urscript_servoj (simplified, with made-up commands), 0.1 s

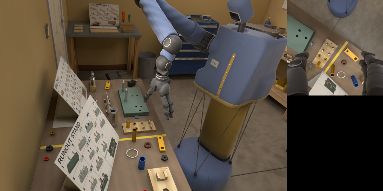R joints 123 17 -115 109 -67 24 83, 688 11 172, 0 -1 -100, -12 99 -1, 152, tips 0 -92 177, 15 90 178, -15 90 178. Torso joints 599. Base. Camera 1355 704 845, -53 -65 -53, -80 59 8
servoj([2.1441, 0.3050, -2.0133, 1.9094, -1.1628, 0.4248, 1.4463])
rq_move(0)
set_thumb([0.000, -0.092, 0.177])
set_index([0.015, 0.090, 0.178])
set_middle([-0.015, 0.090, 0.178])
set_torso([0.599])
set_base([0.000, 0.000, 0.0000])

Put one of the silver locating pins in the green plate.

servoj([2.1318, 0.3110, -2.0154, 1.9073, -1.1550, 0.4162, 1.4417])
rq_move(4)
set_thumb([0.000, -0.085, 0.177])
set_index([0.015, 0.083, 0.178])
set_middle([-0.015, 0.083, 0.178])
